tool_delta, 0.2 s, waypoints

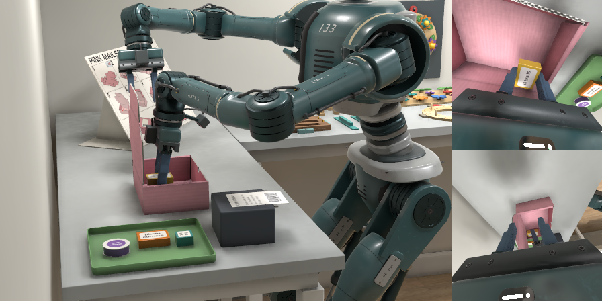R -211 384 1850, 10 93 -36, 97 -1 24, 44. L -156 515 1611, -17 99 -5, 22 -1 -97, 39. Base. Camera 1384, -1 27 96, 100 2 0

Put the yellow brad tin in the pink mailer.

R500500500 L501500528500499500497 B500500500
